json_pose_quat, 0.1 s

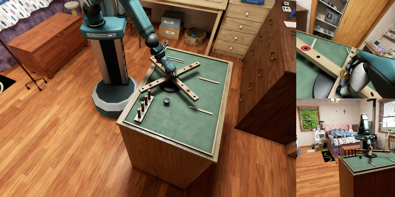R 486 527 83, -7 23 -97, 83 55 7, 21, tips 17 22 107, 18 70 109, 7 45 63. Base. Camera 1185 405 767, -61 -2 -79, -2 100 -1
{"arm": {"position": [0.486, 0.527, 0.083], "rotation": [0.084, -0.468, -0.876, -0.086], "gripper": 0.021, "thumb": [0.017, 0.022, 0.107], "index": [0.018, 0.070, 0.109], "middle": [0.007, 0.045, 0.063]}, "base": [0.000, 0.000, 0.000]}

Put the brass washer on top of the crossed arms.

{"arm": {"position": [0.486, 0.526, 0.082], "rotation": [0.084, -0.467, -0.876, -0.087], "gripper": 0.023, "thumb": [0.017, 0.020, 0.107]}}
